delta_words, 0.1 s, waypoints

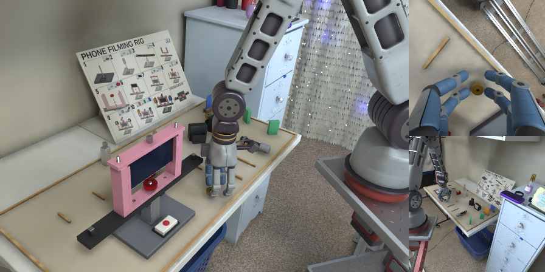R 78 577 688, 0 100 0, 19 0 -98, 28, tips 19 -22 145, 18 22 145, -18 21 145, -18 -21 145. Base. Camera 1429, 4 52 85, 100 -7 0

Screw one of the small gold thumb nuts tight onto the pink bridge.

R down 5 ccw 1 open 7t500496501i500504502m500504502r500495502 B500500500
